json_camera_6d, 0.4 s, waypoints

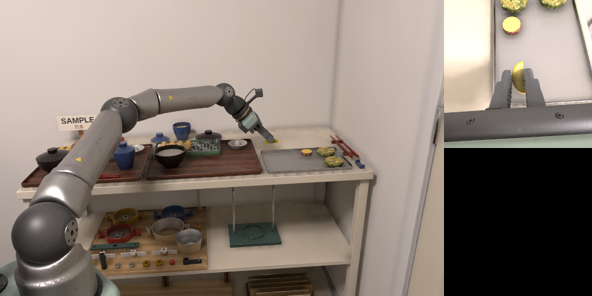R 167 -36 1251, 72 63 29, 5 37 -93, 16. Base. Camera 1333, -4 -93 -37
{"arm": {"position": [0.167, -0.036, 1.251], "rotation": [0.690, -0.685, -0.234, 0.052, 0.370, -0.927], "gripper": 0.016}, "base": [0.000, 0.000, 0.000]}

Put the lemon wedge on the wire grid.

{"arm": {"position": [0.009, -0.046, 1.294], "rotation": [0.692, -0.683, -0.234, 0.050, 0.368, -0.928], "gripper": 0.014}, "base": [0.000, 0.000, 0.000]}
